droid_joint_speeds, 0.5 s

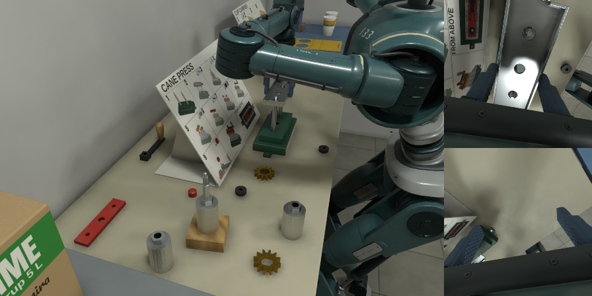R joints 114 73 -90 113 -74 108 -107, 371 -342 253, 0 0 -100, -50 -86 -1, 110. L joints 99 13 -87 112 100 -92 9, 323 -19 164, 0 1 -100, -100 0 0, 60. Torso joints 339. Base. Camera 157 903 570, 30 -78 -55, -94 -34 -2

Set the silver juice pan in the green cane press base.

[0.00, 0.00, 0.00, 0.00, 0.00, 0.00, 0.00, 0.00, -0.07, 0.00, -0.07, 0.02, -0.09, 0.05, 0.01, 0.56, 0.000, 0.000, 0.000, 0.000]
